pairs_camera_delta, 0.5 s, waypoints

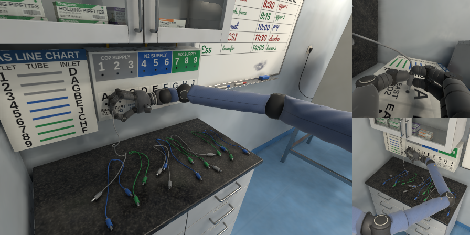R -280 -37 758, -86 26 -44, 6 -80 -59, 6, tips 0 -16 159, 15 11 160, -15 13 160. Base. Camera 644, 7 -88 -47

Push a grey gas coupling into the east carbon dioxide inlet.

position x=-8 y=-4 z=+7 rotation rx=-0.9 ry=+0.1 rz=-0.3 grip=-6 thumb thumb_x=+0 thumb_y=+14 thumb_z=-8 index index_x=+0 index_y=-11 index_z=-6 middle middle_x=+0 middle_y=-11 middle_z=-6 | base forward=+0 left=+0 turn_left=+0.0
